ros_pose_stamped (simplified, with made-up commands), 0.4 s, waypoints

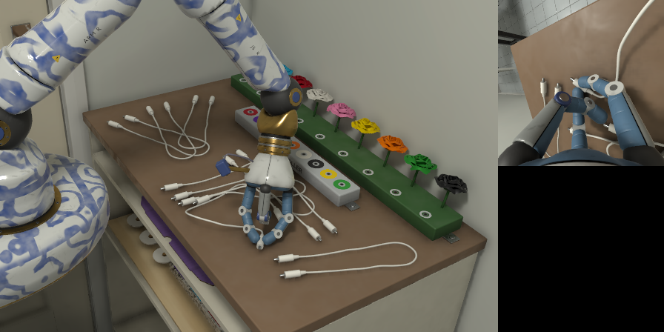R 427 -210 865, -36 -38 -86, 59 62 -52, 16, tips 0 28 102, 10 -2 144, -9 -1 144. Base. Camera -67 -922 1585, 45 70 -55, 85 -52 4
pose: {position: {x: 0.4267, y: -0.2101, z: 0.8649}, orientation: {x: -0.358, y: -0.894, z: 0.250, w: 0.100}}
gripper: {position: 0.0157}
thumb: {thumb_x: 0.0000, thumb_y: 0.0282, thumb_z: 0.1016}
index: {index_x: 0.0096, index_y: -0.0019, index_z: 0.1438}
middle: {middle_x: -0.0095, middle_y: -0.0005, middle_z: 0.1435}
base: {forward: 0.0000, left: 0.0000, turn_left: 0.000}

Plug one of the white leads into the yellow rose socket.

pose: {position: {x: 0.4294, y: -0.2072, z: 0.8639}, orientation: {x: -0.337, y: -0.841, z: 0.396, w: 0.152}}
gripper: {position: 0.0176}
thumb: {thumb_x: 0.0000, thumb_y: 0.0283, thumb_z: 0.1019}
index: {index_x: -0.0102, index_y: -0.0028, index_z: 0.1328}
middle: {middle_x: 0.0101, middle_y: -0.0037, middle_z: 0.1313}
base: {forward: -0.0001, left: 0.0001, turn_left: 0.000}
